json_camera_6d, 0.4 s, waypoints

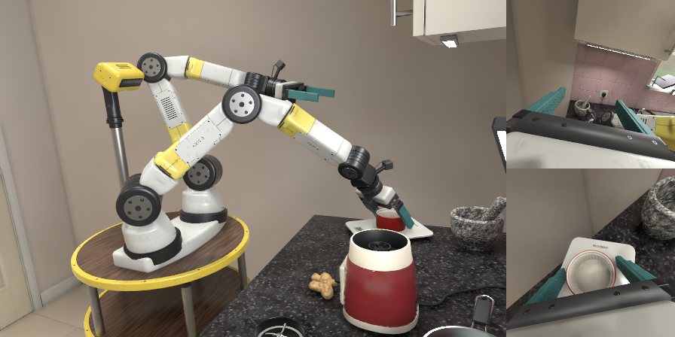R 434 154 1208, 59 65 48, 52 16 -84, 110. L 219 -230 1221, 83 23 -51, -56 25 -79, 110. Camera 506, -8 -97 -23
{"right": {"position": [0.434, 0.154, 1.208], "rotation": [0.622, -0.745, 0.240, 0.516, 0.160, -0.841], "gripper": 0.110}, "left": {"position": [0.219, -0.230, 1.221], "rotation": [0.054, -0.940, -0.337, -0.560, 0.252, -0.790], "gripper": 0.110}}

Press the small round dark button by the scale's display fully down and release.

{"right": {"position": [0.426, 0.142, 1.202], "rotation": [0.621, -0.746, 0.241, 0.517, 0.159, -0.841], "gripper": 0.110}, "left": {"position": [0.219, -0.230, 1.221], "rotation": [0.052, -0.940, -0.338, -0.560, 0.253, -0.789], "gripper": 0.110}}
